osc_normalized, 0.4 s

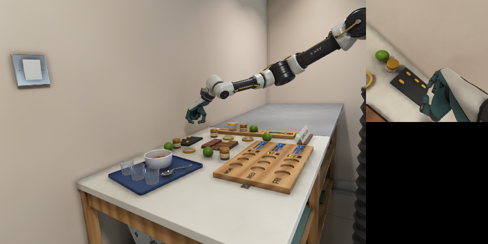R 357 -759 86, 0 0 -100, 39 -92 0, 9, tips 17 30 106, 18 65 107, 6 43 74, -9 40 66, -22 39 59. Base. Camera 1088 101 316, -59 -79 -18, -79 61 -7

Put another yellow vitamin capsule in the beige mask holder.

[0.004, 0.001, 0.000, 0.001, 0.004, 0.003, 0.81, 0.000, 0.000, 0.000, 0.000, 0.000, 0.000, 0.000, 0.000, 0.000, 0.000, 0.000, 0.000, 0.000, 0.000, 0.000, 0.512, 0.122, -0.078]
